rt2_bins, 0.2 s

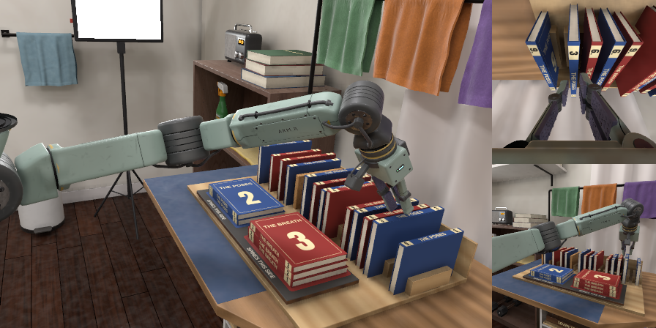R 952 -232 174, 57 0 -82, 0 100 0, 19. Base. Camera 339 -748 526, 42 83 -36, 90 -43 5

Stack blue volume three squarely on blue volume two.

0 139 128 113 128 128 128 215 128 128 128
